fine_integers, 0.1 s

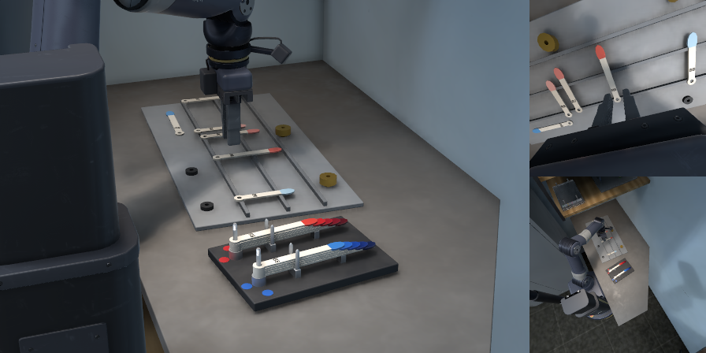R 330 -326 840, -1 0 -100, -100 3 1, 21. Base. Camera -954 25 1402, 86 -27 -43, -31 -95 -1
33000,-32605,84030,21864,-22498,-49,2091,0,0,0

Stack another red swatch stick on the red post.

33713,-32784,83593,21868,-22543,26,2091,6,-1,3
